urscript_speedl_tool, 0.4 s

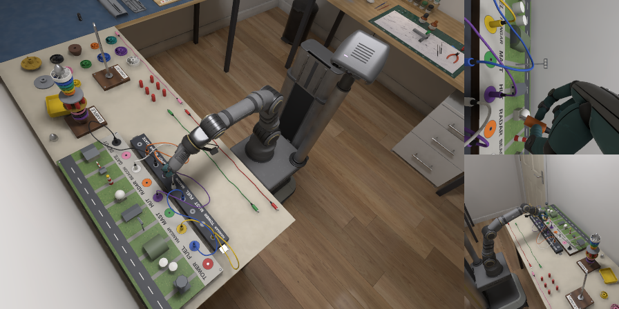R -109 839 466, -59 79 17, -38 -8 -92, 2, tips 15 27 91, 18 46 92, 5 38 53. Base. Camera 987, 11 84 53, 99 -13 0

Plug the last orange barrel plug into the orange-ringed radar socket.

speedl(in_tool([-0.006, 0.039, 0.167, -0.05, -0.61, -0.07]), a=5)
rq_move(255)
set_thumb([0.000, 0.000, 0.000])
set_index([0.000, 0.000, 0.000])
set_middle([0.000, 0.000, 0.000])
set_base([0.000, 0.000, 0.000])
